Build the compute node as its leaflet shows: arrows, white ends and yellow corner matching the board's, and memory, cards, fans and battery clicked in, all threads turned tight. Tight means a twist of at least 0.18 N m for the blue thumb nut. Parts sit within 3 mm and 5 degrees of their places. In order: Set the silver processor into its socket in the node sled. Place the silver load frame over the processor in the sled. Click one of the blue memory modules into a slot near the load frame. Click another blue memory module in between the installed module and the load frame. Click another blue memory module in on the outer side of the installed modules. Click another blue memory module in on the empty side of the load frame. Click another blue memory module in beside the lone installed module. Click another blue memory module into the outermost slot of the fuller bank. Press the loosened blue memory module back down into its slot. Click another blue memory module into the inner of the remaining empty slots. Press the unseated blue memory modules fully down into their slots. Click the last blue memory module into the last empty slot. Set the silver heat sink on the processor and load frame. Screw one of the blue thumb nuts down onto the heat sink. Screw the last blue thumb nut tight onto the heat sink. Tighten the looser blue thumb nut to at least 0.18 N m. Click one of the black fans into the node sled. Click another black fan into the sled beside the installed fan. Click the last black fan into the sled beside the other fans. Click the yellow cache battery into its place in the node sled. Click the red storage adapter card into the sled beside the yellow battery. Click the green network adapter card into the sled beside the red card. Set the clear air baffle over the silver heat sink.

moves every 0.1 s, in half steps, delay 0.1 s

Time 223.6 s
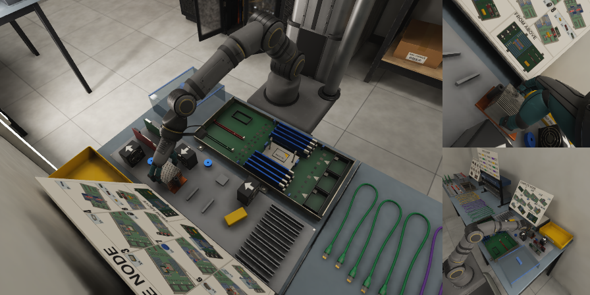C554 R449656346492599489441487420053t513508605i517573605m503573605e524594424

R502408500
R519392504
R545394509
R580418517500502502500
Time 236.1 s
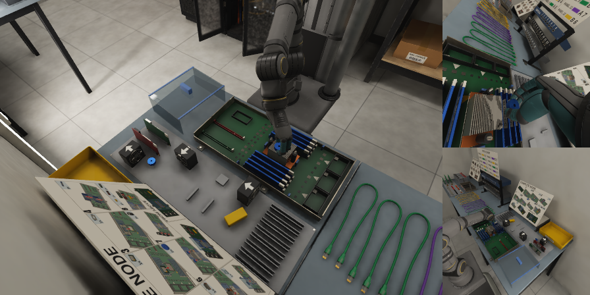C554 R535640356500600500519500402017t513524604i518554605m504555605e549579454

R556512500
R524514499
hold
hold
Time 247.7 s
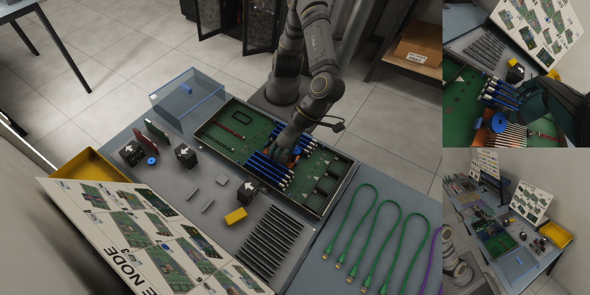C554 R535647353500600500414500449028t512523603i518563605m503563605e553579444

R532500502t499492501
R531500488t502491501
R523500475t504491501
R516500468t507494501
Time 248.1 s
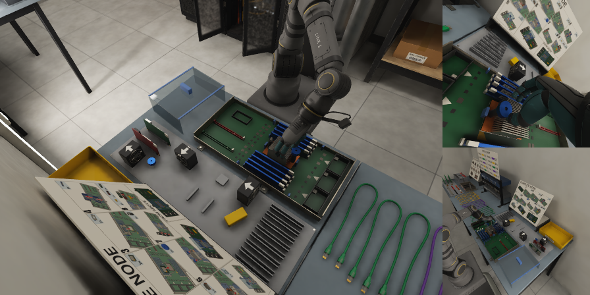C554 R539647355500600501414500449031t507520604i518563605m503563605e554579446

R519500470t510498501
R520500484t510503501
R513500511t507506500
R502500536t501505500
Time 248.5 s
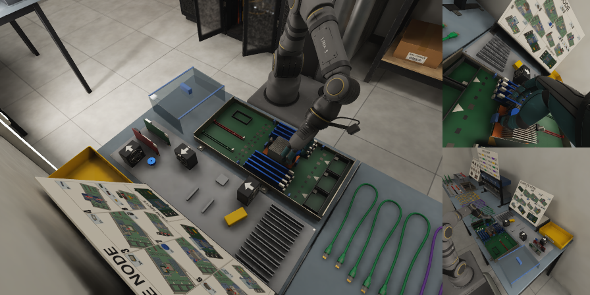C554 R543647350500600501414500449041t513510605i518563605m503563605e554580441

R496500535t498503500
hold
Rt498501500
hold
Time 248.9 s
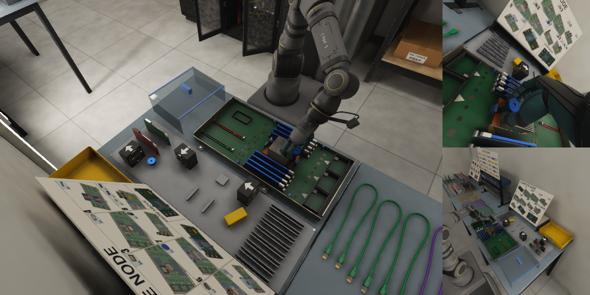C554 R544647355500600500414500449036t514514605i518563605m503563605e554579446

R498498500
R498496500t500499500i500501500m500501500
R498480500
R494462501i500501500
R468454502500502500500
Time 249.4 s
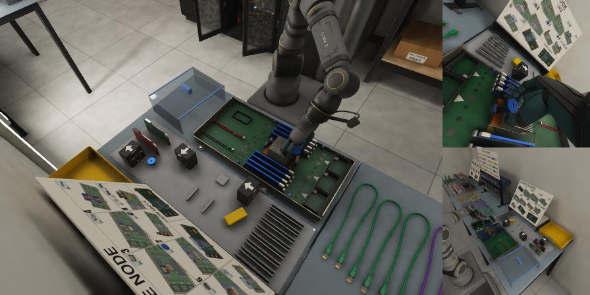C554 R544645355500600501414500449037t513514605i518564605m503564605e554579446

R434458504500504500500
R398474504500506500500
R376488504500506500500
R362500506500506500500
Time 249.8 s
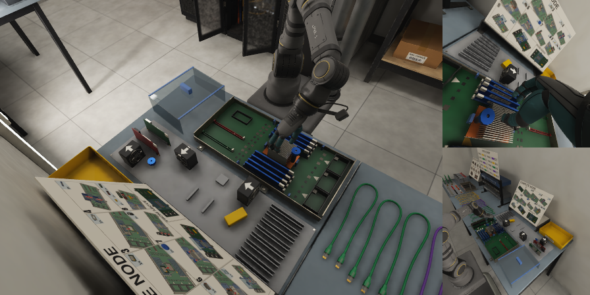C554 R532639356500600501413500451037t513514605i518564605m503564605e553579448

R358504506500506500500
R358504506498506500500
R358502506498506500500
R358502506500506502500
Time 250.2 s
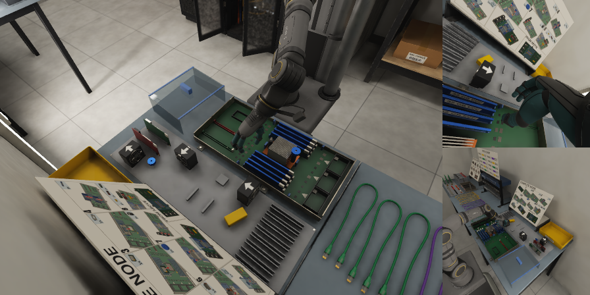C554 R507639357501600501411501454038t513514605i518564605m503564605e551579446

R358502506500506502500
R358504506500506502500
R358504506498508500500
R360504506
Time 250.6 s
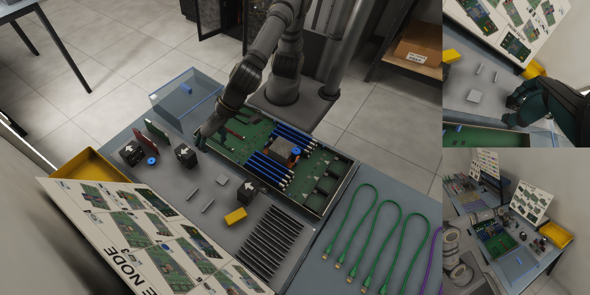C554 R482640358500600501409501458038t513514605i518564605m503564605e545581439

R360502506498506500500e447530444
R360502506500506502500e439538445
R360504506500508502500
R364512508
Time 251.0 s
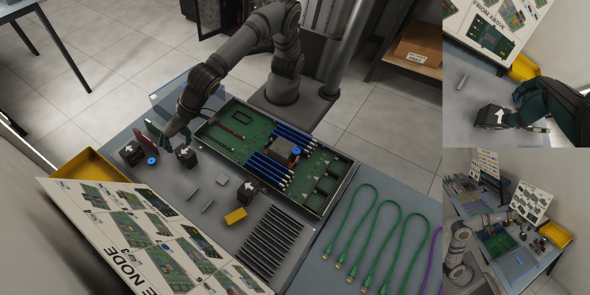C554 R457640359500600501408501461038t513514605i518564605m503564605e535586429

R374524506498506500500
R404550505
R436572503498504502500
R468576502
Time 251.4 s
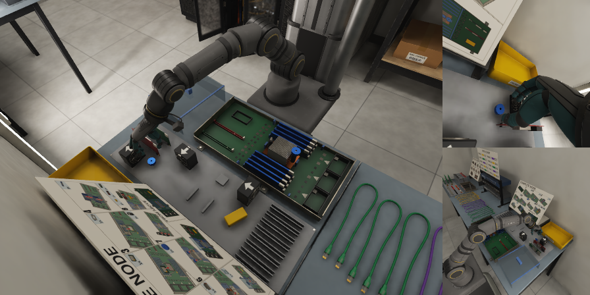C554 R436646360501600501407501465038t513514605i518564605m503564605e521597422

R488562501
R498536500
R500516500
hold
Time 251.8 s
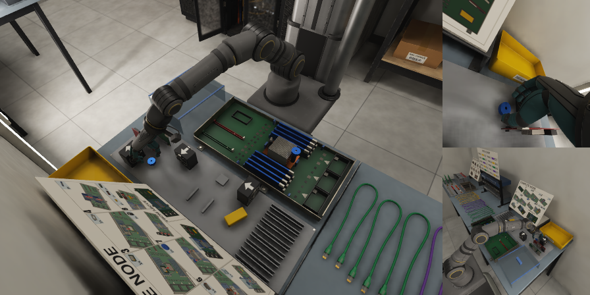C554 R434656361500600500406500465038t513514605i518564605m503564605e519600420

R500500500
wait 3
R498512500
R498526500500498498500
R498532500
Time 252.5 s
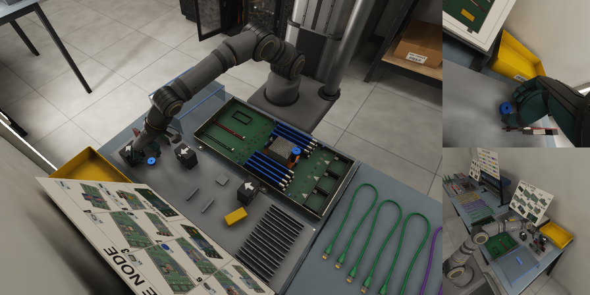C554 R434657361500600500406500465038t513514605i518564605m503564605e519600420

R500528500
R500516500
hold
hold
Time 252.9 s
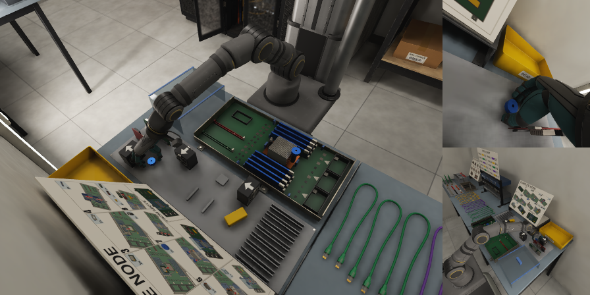C554 R433662360501600500407501464038t513514605i518564605m503564605e518601420

hold
Rt500503500i500498500m500498500
Rt500505500i500496500m500496500
Rt500505500i500496500m500496500
Rt500505500i500496500m500496500
Rt500505500i500496500m500496500
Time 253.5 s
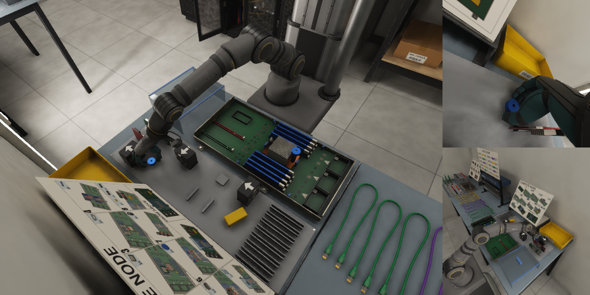C554 R433662361501600500407501464031t513518605i518561605m503561605e518601420

Rt500505500i500496500m500496500
Rt500505499i500496500m500496500
Rt500505499i500496500m500496500
Rt500499500i500501500m500496500
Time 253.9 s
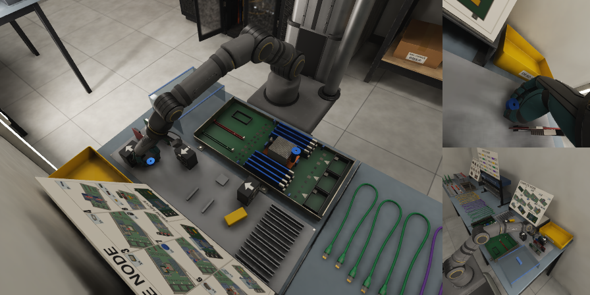C554 R433662361501600500407501464021t513523605i518557605m503556605e518601420

Rt500502500i500498500m500499500
Rt501510497i499494498m500499499
Rt501517495i499490497m500497498
Rt501512497i500493498
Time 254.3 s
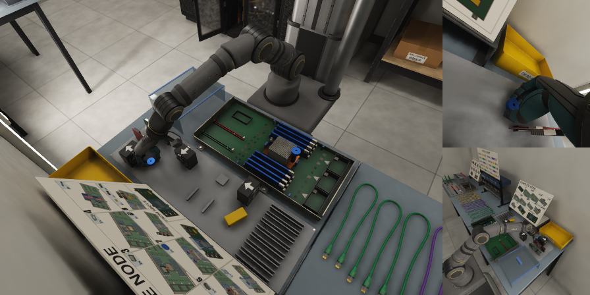C554 R433662361501600500407501464020t513523605i518556605m503555605e518601420

Rt501512497i500492498
Ri500491498
hold
Rt501513496m500496499
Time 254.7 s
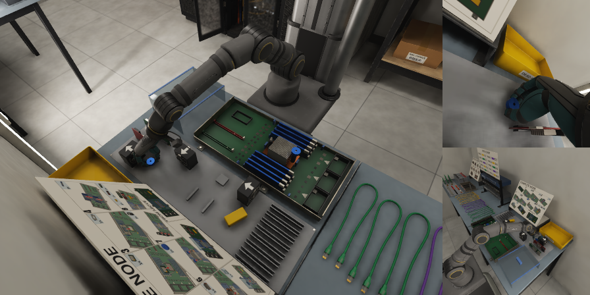C554 R433662361501600500407501464018t513524604i518556605m503555605e518601420

hold
Ri499490497
Rt501514496m501496499
R500496500
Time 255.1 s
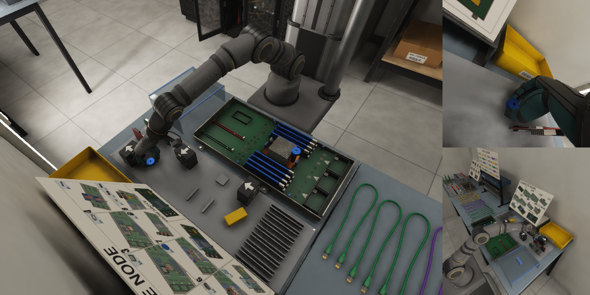C554 R433662361501600500407501464018t513525604i518556605m503555605e518601420

R500482500
R500462500
R500432500t502515495i499489497m500495498
R504410500
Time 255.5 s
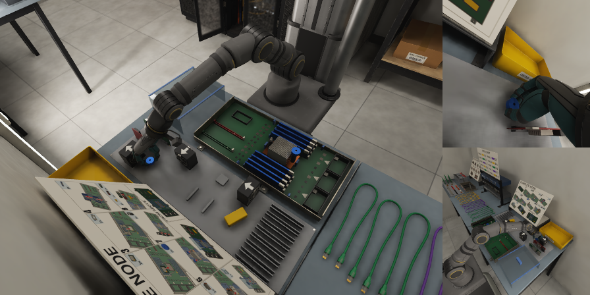C554 R433659360501600500407501464018t513525604i518556605m504555605e518601420

R524402501
R551408504t502516495
R587432508i500488496
R614460511
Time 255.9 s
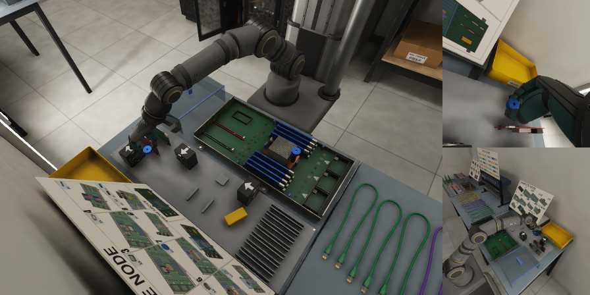C554 R437643361500600500407500464018t513525604i517556605m503555605e521597422

R630484513
R636494513
R638498512
R640498512
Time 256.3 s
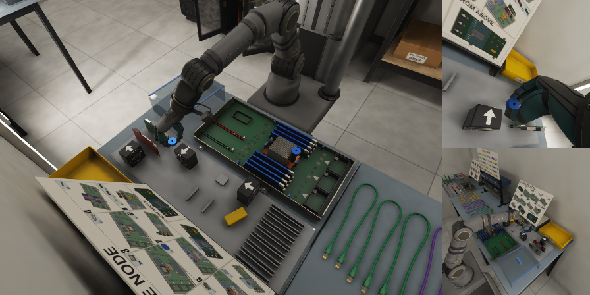C554 R459638362500600500407500464018t513525604i518556605m503555605e536585431

R641500514
R640500512
R638500512
R638500512
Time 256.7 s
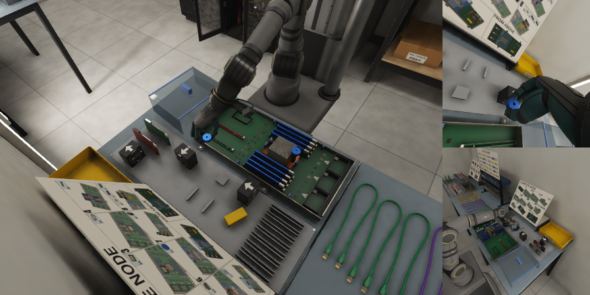C554 R484638364500600500407500464018t513525604i518556605m503555605e547580443

R638500512
R638500512
R636498511
R626500510502500498500
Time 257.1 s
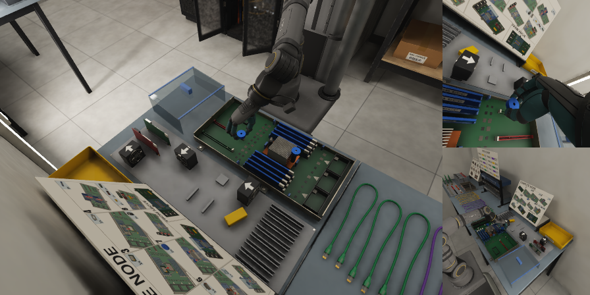C554 R509638366500600500407500464018t513525604i518556605m503555605e552579453

R595510507
R559520503
R524520501
R508512501
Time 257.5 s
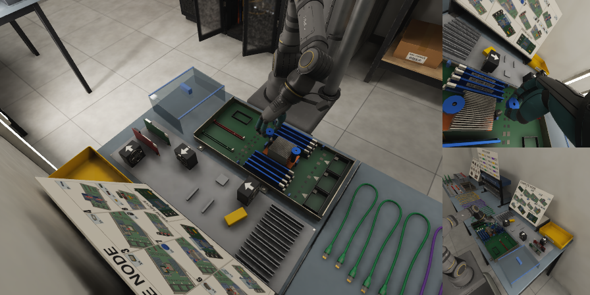C554 R527639368500600500407500464018t513525604i518556605m503555605e554579457

hold
R498500500
hold
hold
hold
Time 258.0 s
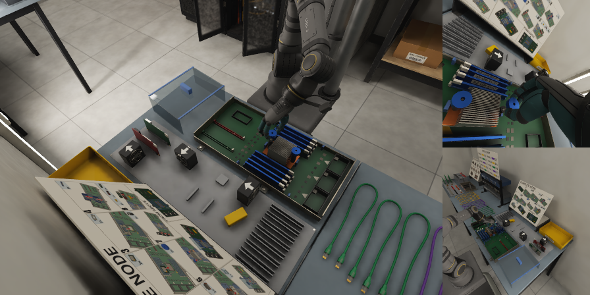C554 R528641368501600500407501464018t513525604i518556605m503555605e554579457

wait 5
R498500500500476500500
R498502500500450500500
R498502502498430500500
R500500502498424498500
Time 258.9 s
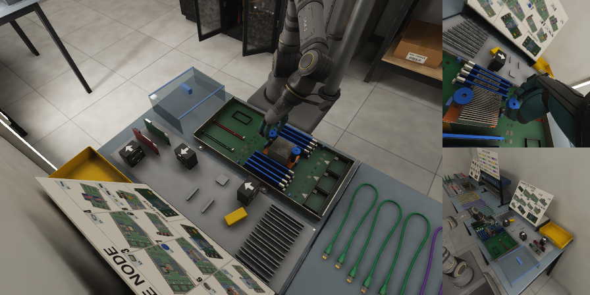C554 R528641368501600501412501453018t513525604i518556605m503555605e554579459

R498500502498424498500
R498502500500422500500
R498502500500422500500
R498502500498422500500
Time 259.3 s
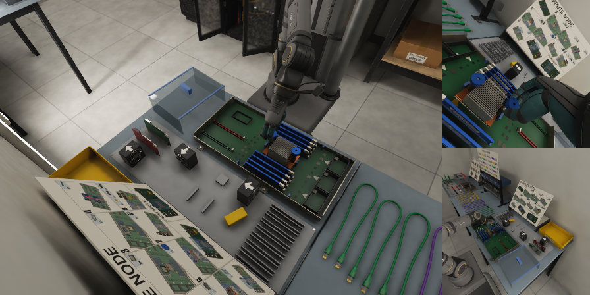C554 R528641368501600500443501418018t513525604i518556605m503555605e552580467

R498502502498424500500
R496502502498424500500e444508506
R498502500500422500500
R498502500500422500500
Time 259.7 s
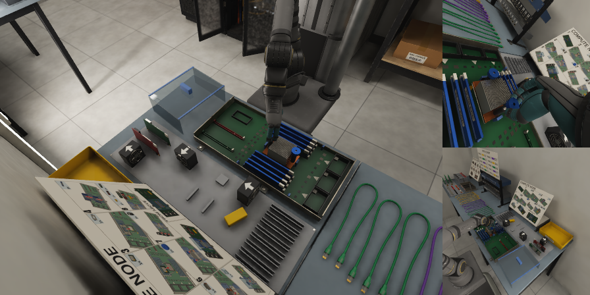C554 R528642369501600500486500401018t513525604i518556605m503555605e545581470

R496502500500422500500
R496502502498422500500e446508472
R496502502498422500500
R498502502500426500500
